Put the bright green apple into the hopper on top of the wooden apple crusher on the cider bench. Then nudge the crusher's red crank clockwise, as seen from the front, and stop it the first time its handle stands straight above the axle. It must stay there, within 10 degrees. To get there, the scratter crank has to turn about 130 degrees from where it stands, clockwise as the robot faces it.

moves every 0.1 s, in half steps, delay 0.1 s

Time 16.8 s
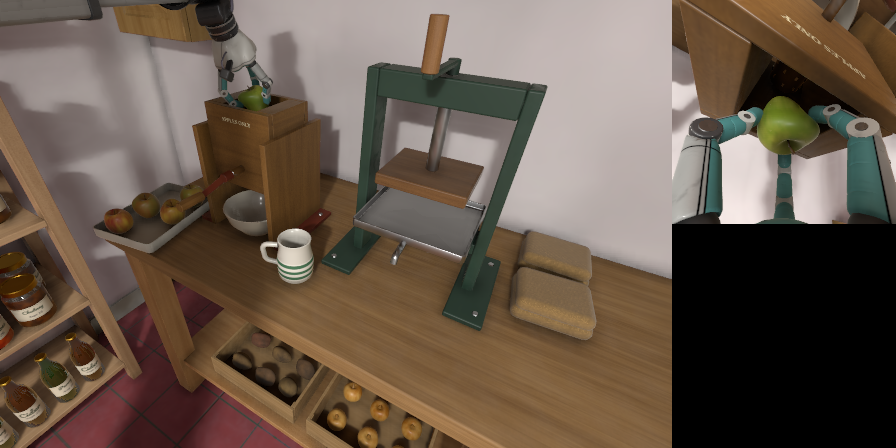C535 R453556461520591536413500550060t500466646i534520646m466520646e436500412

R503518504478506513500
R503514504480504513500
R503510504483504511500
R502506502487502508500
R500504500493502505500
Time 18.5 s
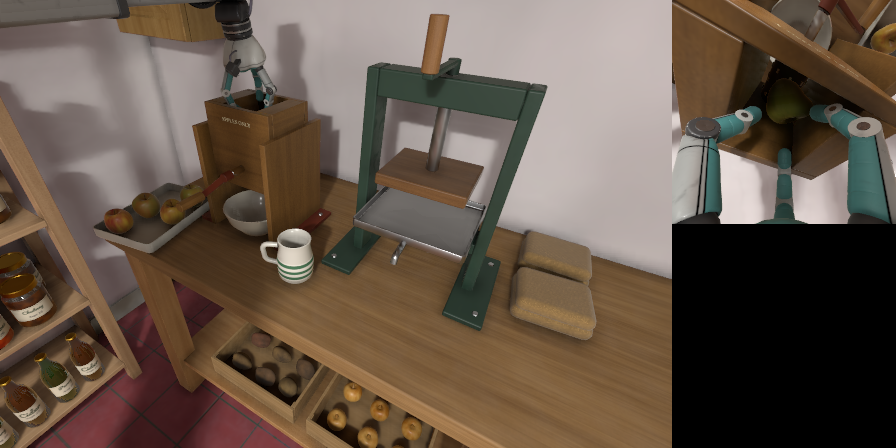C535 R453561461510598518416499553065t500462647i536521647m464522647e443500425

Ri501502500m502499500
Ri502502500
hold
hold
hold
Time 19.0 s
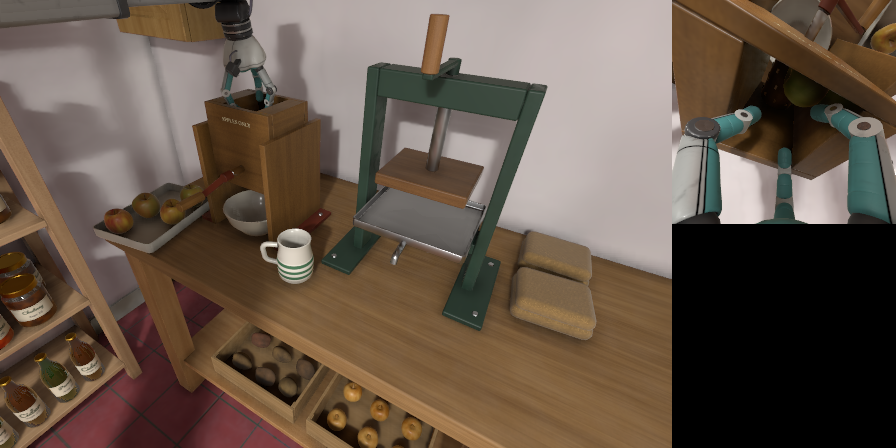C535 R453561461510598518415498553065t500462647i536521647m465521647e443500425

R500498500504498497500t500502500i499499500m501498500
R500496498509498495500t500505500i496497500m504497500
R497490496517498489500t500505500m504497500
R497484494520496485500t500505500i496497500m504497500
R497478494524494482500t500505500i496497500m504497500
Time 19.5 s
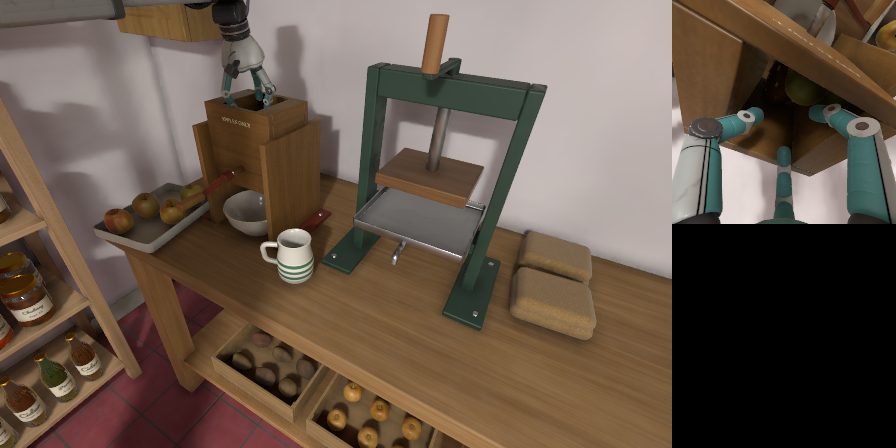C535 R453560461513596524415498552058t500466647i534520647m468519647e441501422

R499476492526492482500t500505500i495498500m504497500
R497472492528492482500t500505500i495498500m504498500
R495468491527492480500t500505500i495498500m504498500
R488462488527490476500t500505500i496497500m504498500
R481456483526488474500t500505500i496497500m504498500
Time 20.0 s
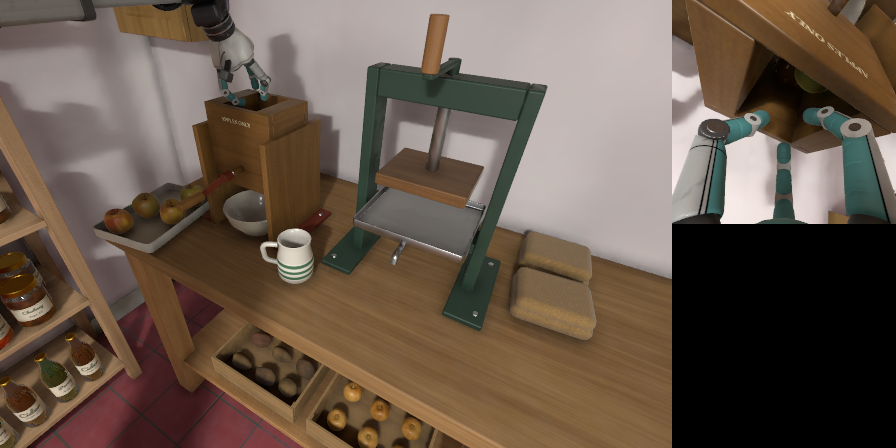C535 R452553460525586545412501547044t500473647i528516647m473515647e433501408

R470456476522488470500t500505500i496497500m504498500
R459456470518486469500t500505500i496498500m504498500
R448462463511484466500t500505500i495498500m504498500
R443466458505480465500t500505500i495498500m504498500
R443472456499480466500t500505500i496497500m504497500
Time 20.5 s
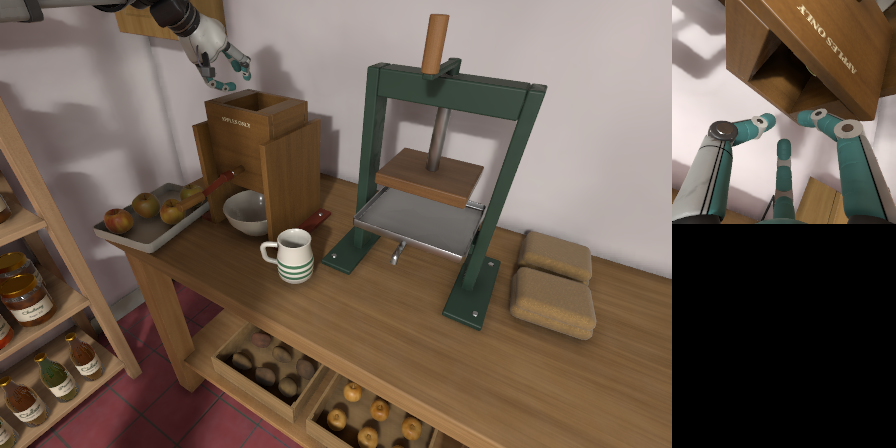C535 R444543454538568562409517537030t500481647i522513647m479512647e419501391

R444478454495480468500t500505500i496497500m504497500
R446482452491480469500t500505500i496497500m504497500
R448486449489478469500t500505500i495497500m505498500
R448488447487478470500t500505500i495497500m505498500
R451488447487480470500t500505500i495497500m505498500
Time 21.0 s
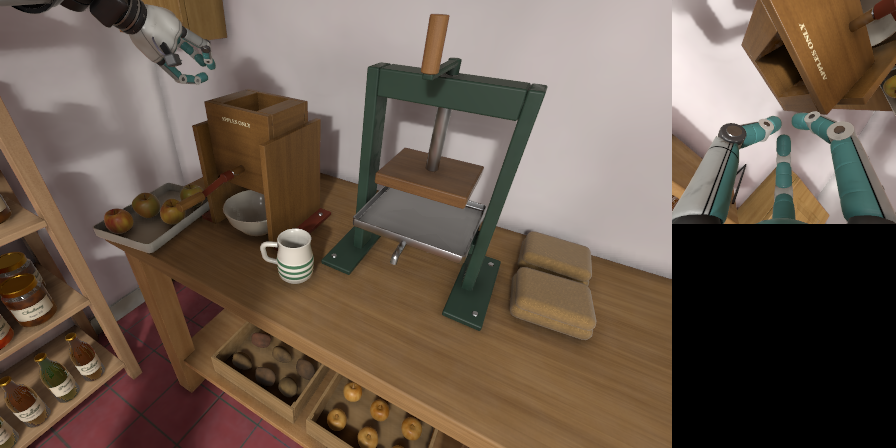C535 R431537443544559567412544519016t500489647i516509647m485509647e404501376

R451488445485480470500t500505500i495497500m505497500
R451490443485478470500t500504500i495497500m505497500
R451490441485478470500t500503500i495497500m505497500
R450490439487478470500i495497500m505497500
R451490441490480473500i494497499m506497499
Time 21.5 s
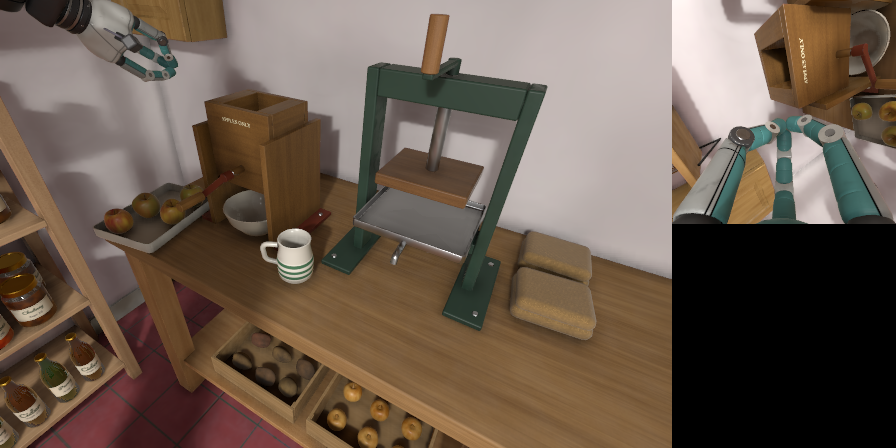C535 R418534429547555569426567497002t500494647i510505647m491506647e392500361

R453490444492482477500t500504498i495497497m505497497
R463490455497486482500t500505497i494497496m506496496
R473492468498490488500
R485496482499494494500
Rt500505498i494496497
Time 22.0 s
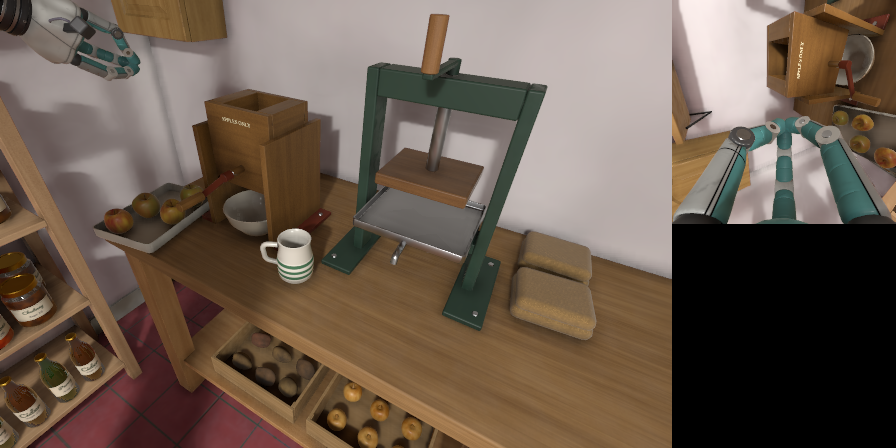C535 R408532416547550573441579484000t500495647i507505647m493505647e384501347

R500498500
hold
Ri495497497m505497497
R500502500t500504497
R500508500e500508500
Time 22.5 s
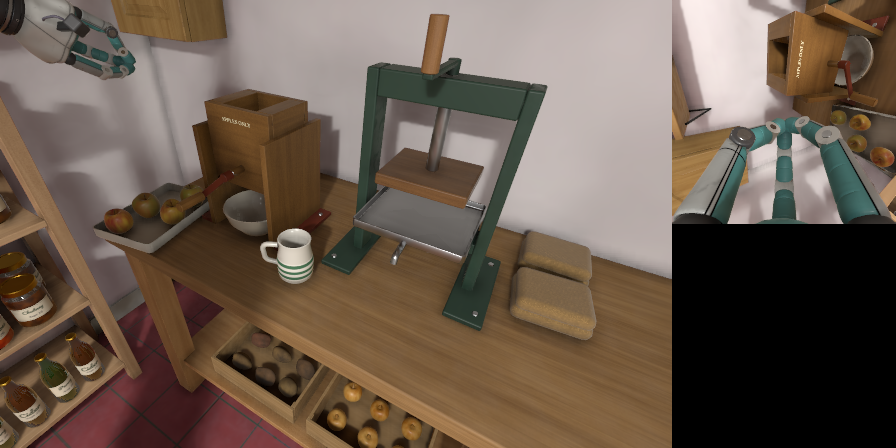C535 R407531415547550573441579483000t500495647i507505647m493505647e384500346

R500514500e500516498
R500522500t500504498e500524498
R500530500e500530498
R500538500e500540498
R500544500i495498497e502544500
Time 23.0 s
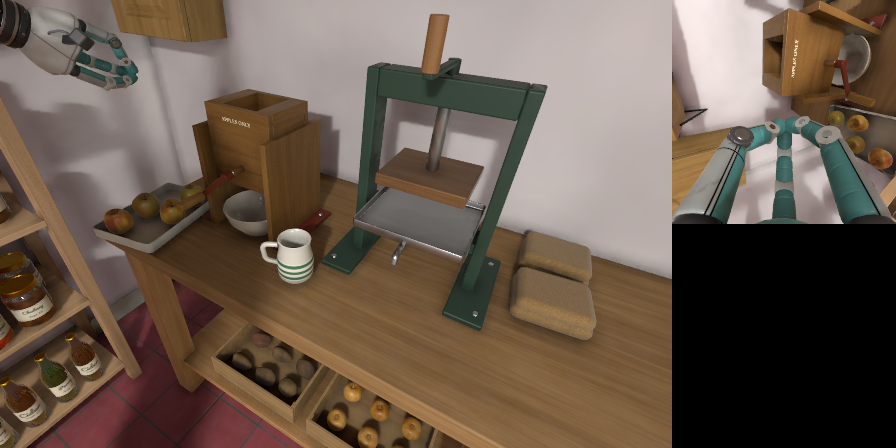C535 R407536415547550573441579483000t500494647i507504647m493505647e384504346

R500550500t500504498m504498497e502546500
R500558498e502548502
R500558498e502548502
R500556500e502548502
R500554500e502548502
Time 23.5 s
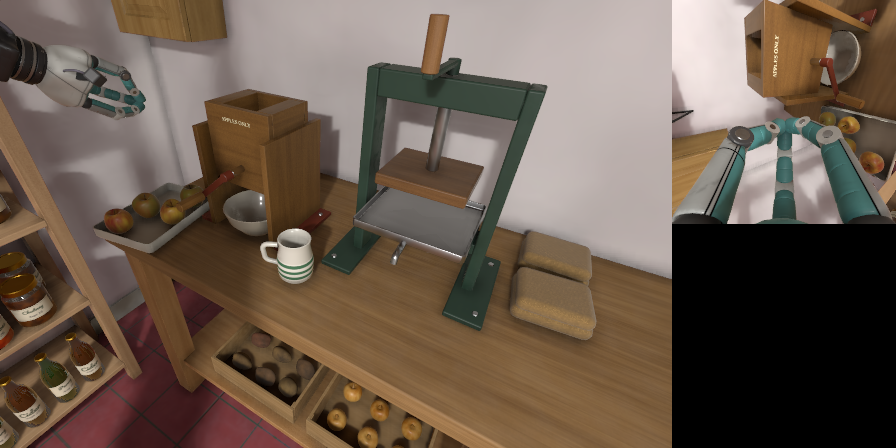C535 R407549415546552572441578482000t500494647i507505647m493505647e384516346

R500556500e502548502
R500554500t500503498i496498498e502548500
R500552500e502548500
R500552500e502548500
R500552500e502548500
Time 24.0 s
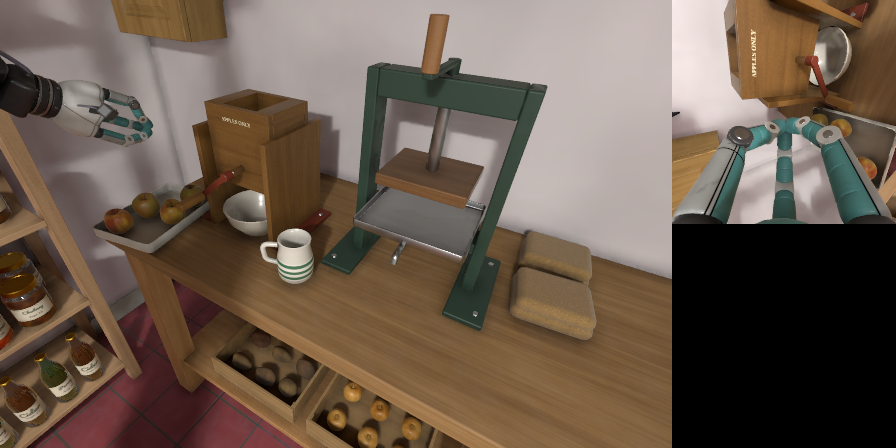C535 R407562415546552572441578482000t500494646i507505647m493505646e384529346

R500552500e502548500
R500554500e502548500
R500554500e502548500
R500554500e502548500
R500554498e502548500
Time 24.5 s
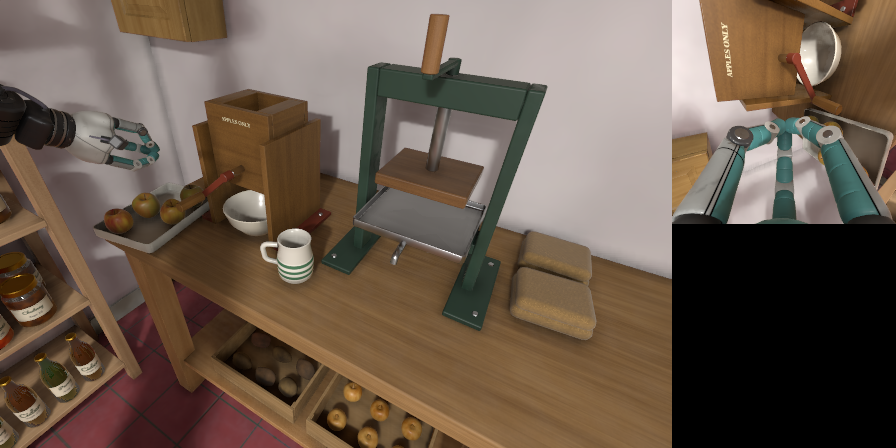C535 R407573416546552572441578482000t500494646i507505647m493505646e384541347

R500552498e502548498
R500552500e502548500
R500552500e502548500
R500552500e502548500
R500556500e502548500
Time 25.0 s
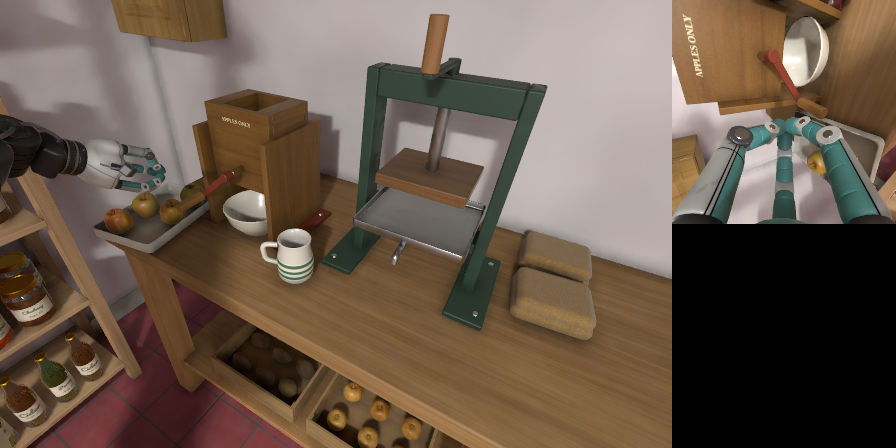C535 R407587415546552572441578482000t500494646i507505647m493505646e384554346

R500554500e502548500
R502552500e502548500
R500552498e502548498
R500554500m504498498e502548500
R500552500e500548500
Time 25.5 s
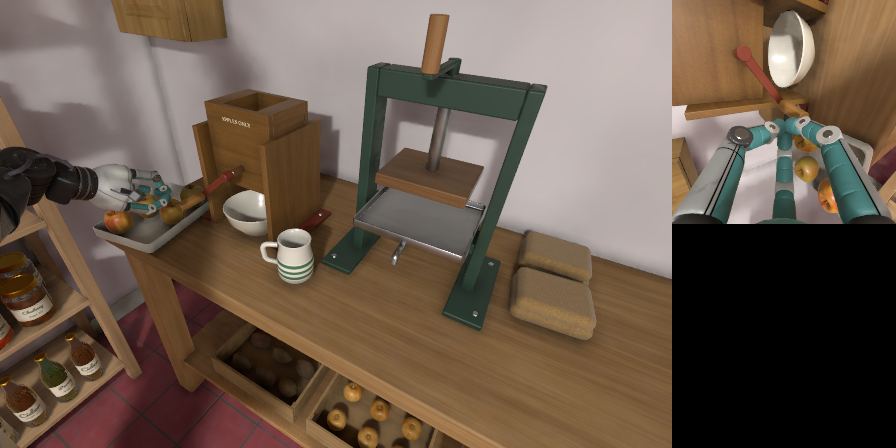C535 R407599415546552572441578482000t500494646i507505647m493505646e384566346

R500552500e502548500
R500554500e502548500
R500554500e502548500
R500552500e502548500
R500548498t500502498e500548498
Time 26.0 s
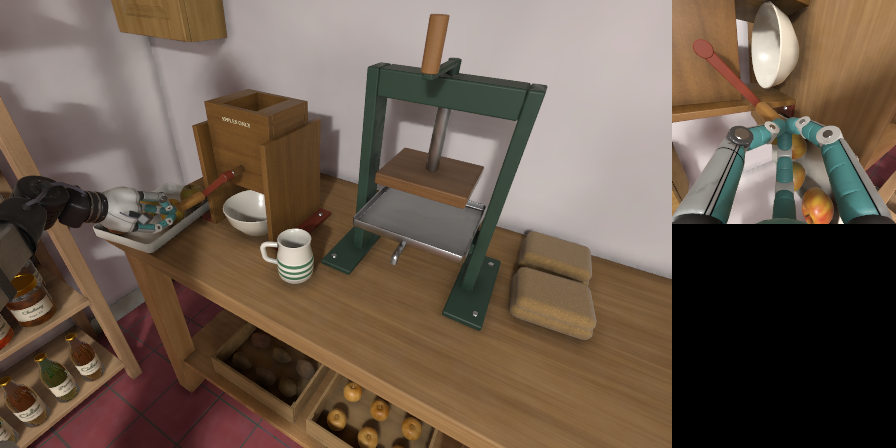C535 R407612415546552572441578482000t500494646i507505647m493505646e384579346

R500542500e499548496
R500532500e499538496
R500524500e500526498
R500514498t500503499e500514498
hold
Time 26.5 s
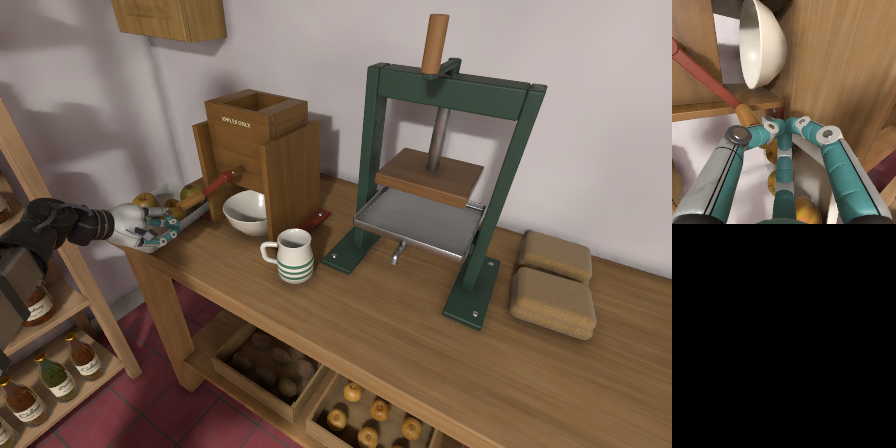C535 R407620415547550573441579483000t500494646i507505647m493505646e384589346

hold
hold
R505502509
R513502522500500502500
R524504537
R529500546503502504500
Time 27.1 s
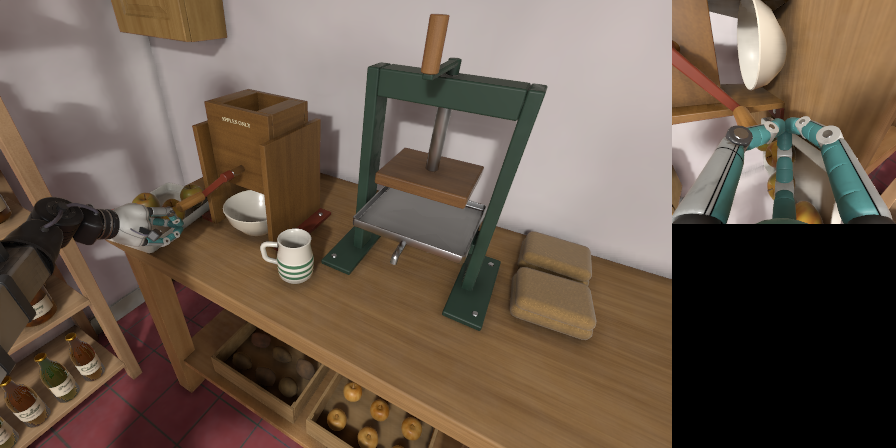C535 R409621418546551573441579483000t500494646i507505647m493505646e385590348

R527492559507504503500
R521480561513506504500
R510474551518506501500
R497470535520504501500m504497498
R485472522521504505500t500507496i491495494m510494494
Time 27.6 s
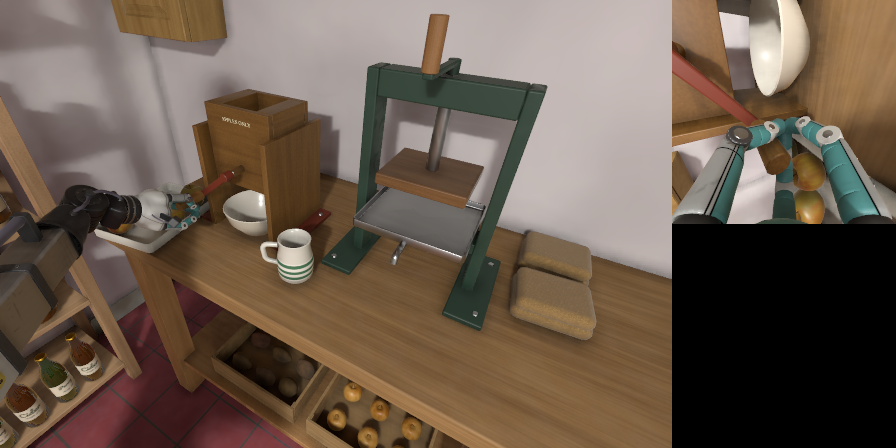C535 R414618431548545575438578493000t500494646i507505647m493505646e389590359

R482474515522506509500t500519489i479488484m522487484
R481472511524508513500t500527482i469482472m531481472
R479470511526510514500t500527481i469482471m531481471
R479468511529510516500t500527482i469482472m530481472
R479466509531510516500t500525482
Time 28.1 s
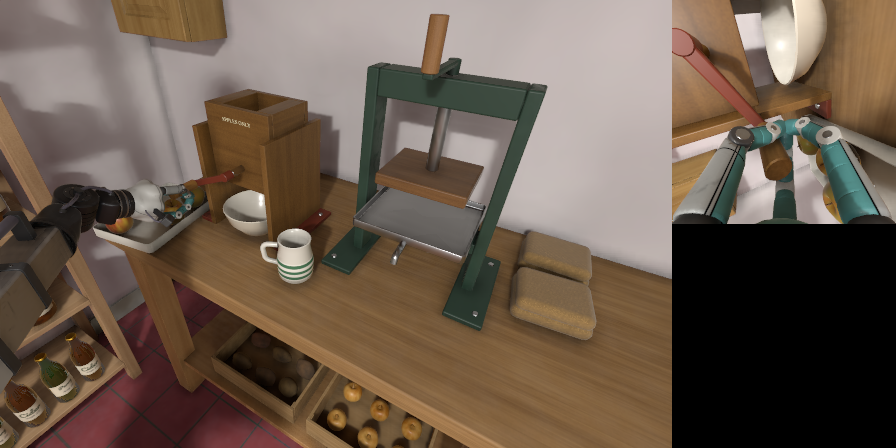C535 R411611435550533580431572513000t500496645i506504646m495505645e385590361

R479464507531510516500
R481462507533508515500i469481472
R483462505533508517500t500526482m530480472
R484460504533506517500
R486460502533506517500
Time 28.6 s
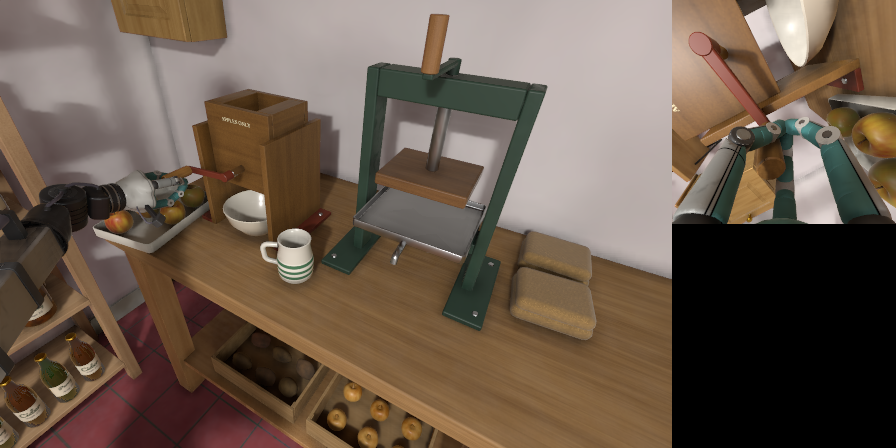C535 R408602436553519583424554536000t500496646i506504646m495505646e381590361

R488460502533506517500
R490460500533506517500
R491460497533504517500
R493462497533502517500
R495462497533502517500
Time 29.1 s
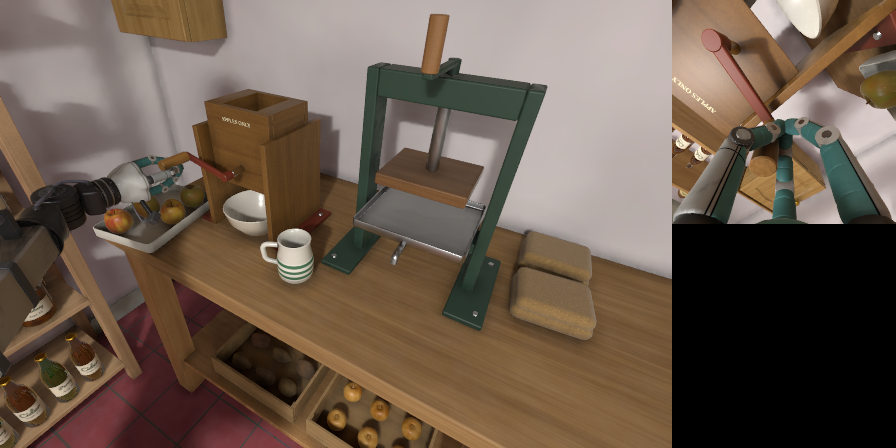C535 R407593437554504584419529551000t500496646i506504646m495504646e379590361

R497462494533502517500
R499462494533500517500
R503462491533498517500t500527481
R505464491533498517500
R509466491531498520500
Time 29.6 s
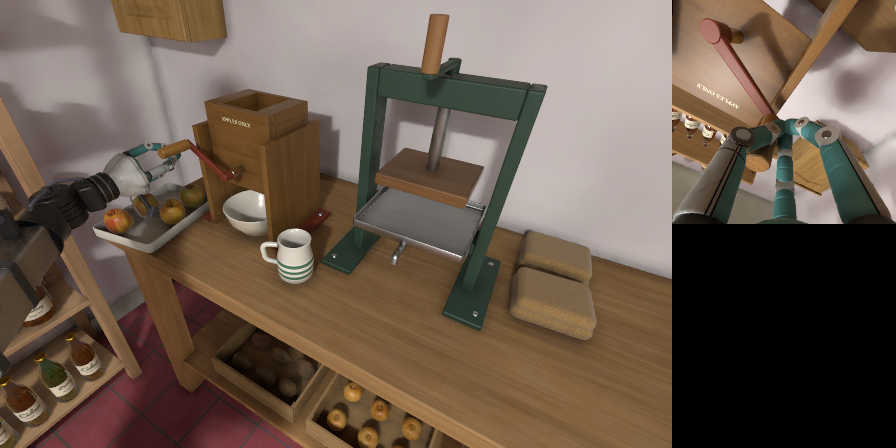C535 R408585436555491583417504555000t500496646i506504646m495504646e379590361

R513468490531498520500
R516468487531496520500
R518468487531496520500
R520470485531494520500
R520472487529494520500t500523483i471483475m528482475
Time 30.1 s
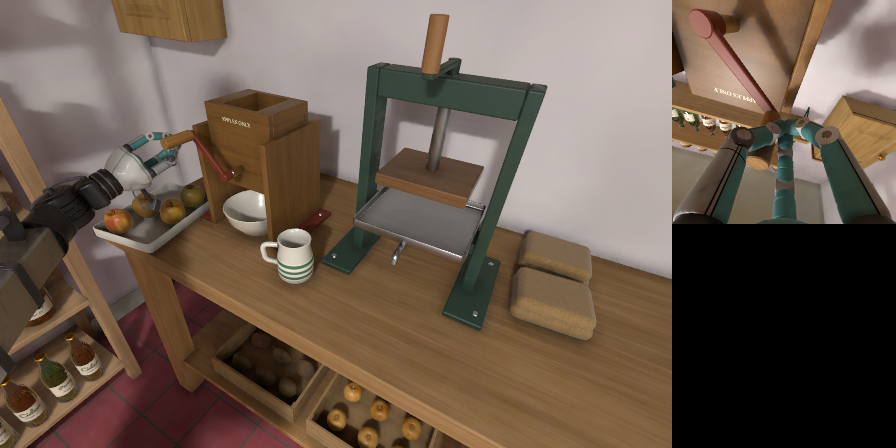C535 R411577434555478580417475550000t500496646i506504646m495505646e382590360

R524472484529492520500t500517488i478487483m521486483
R526474484529492520500t500511493i486491490m514491490
R528474484530492522500t500504497i494496496m505496496
R530476483530492522500t500501499i497499499m502498499
R532478483530492522500i497499498m502498498
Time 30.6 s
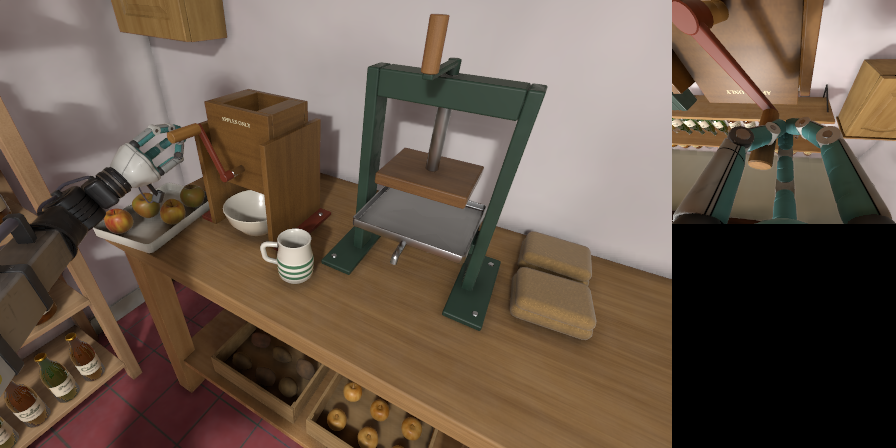C535 R417570431555467577422446533000t500495646i507505646m494506646e387590359

R534480483529492520500
R534484483527492520500t500506496i491495494m508495494
R534486483525492520500t500515489i480488484m520488484
R528488484523492517500t500523482i470483472m529483472
R524490486518494513500t500518487i476486480m524486480
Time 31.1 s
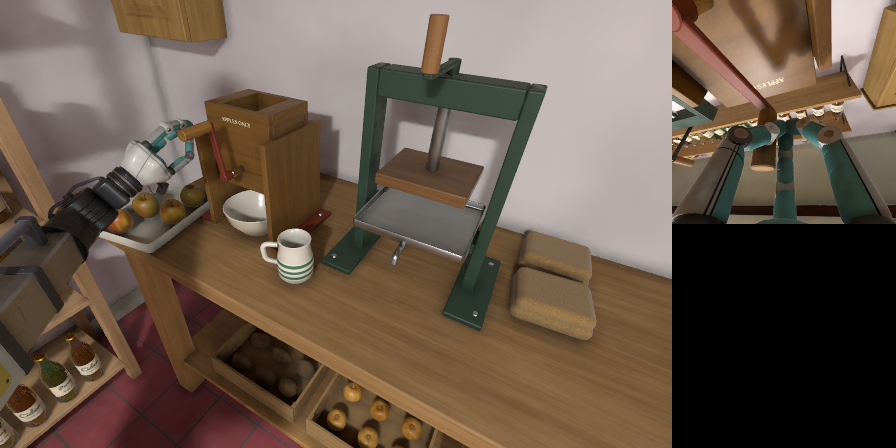C535 R425565426556460572432428513000t500496644i506505645m495506645e393590357

R519492489514496510500t500511492i483491488m516491488
R515496492509496507500t500492502i505504502m494503503
R509498495505498503500t500495502i502502502m497502503
R506500497502500502500t500495502i502502502m497502502
Ri500500501m500500501
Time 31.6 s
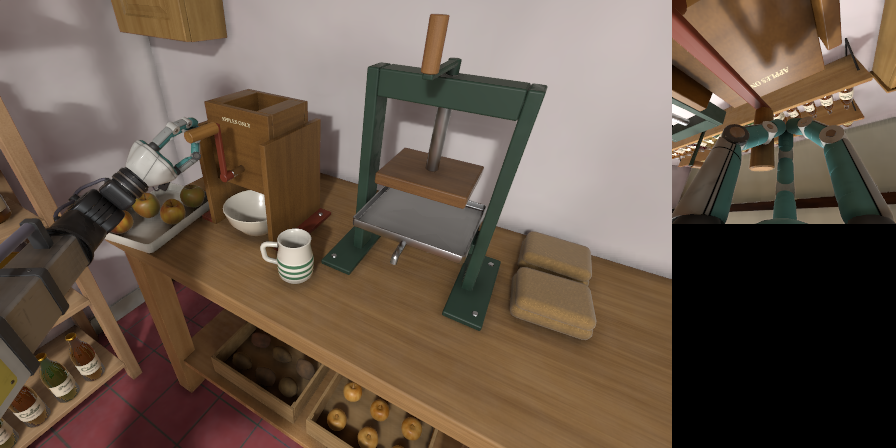C535 R428564424557458571437422504003t500493645i508507646m492507647e396590356

Rt500498501i499498500m502498500
Rt500499501i498497500m502497500
R494502499t500491502i505502500m495502500
R481502497t500486502i508504500m491504500
R465504485498498500500t500482502i511506500m489506500
